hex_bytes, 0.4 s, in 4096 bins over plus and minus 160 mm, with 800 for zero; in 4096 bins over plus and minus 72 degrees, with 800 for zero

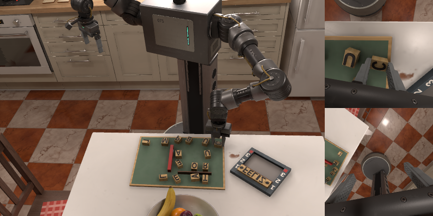R -407 808 1383, 0 100 0, -66 0 75, 110. L 143 1215 1087, 0 100 0, 94 0 -34, 35. Camera 1999, -7 66 74, 99 10 0

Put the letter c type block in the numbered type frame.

8008008008008008000007FF8056CF800800806BC7
